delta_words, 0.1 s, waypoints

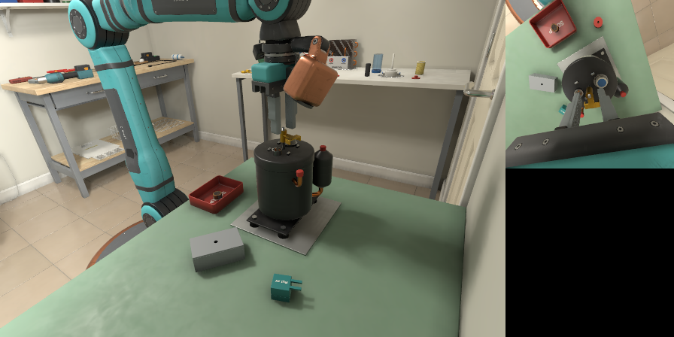R 48 189 544, 0 100 0, 77 0 64, 30. Camera 407, -3 46 89, 100 7 0

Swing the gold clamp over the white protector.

R down 12 cw 2
